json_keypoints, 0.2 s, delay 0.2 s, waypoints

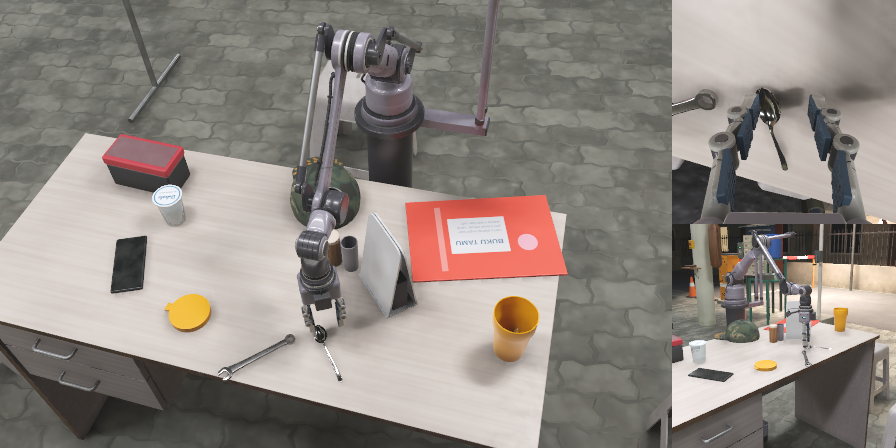R 542 2 38, 3 3 -100, -47 88 1, 46. Camera 1238 332 1228, -61 -25 -76, -29 95 -7
{"arm": {"points": [539.4, -2.0, 157.5, 558.2, -27.7, 37.1, 526.7, 30.7, 38.1]}}

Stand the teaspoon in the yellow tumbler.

{"arm": {"points": [516.4, -24.5, 154.2, 560.6, -37.3, 38.5, 529.2, 21.2, 39.1]}}
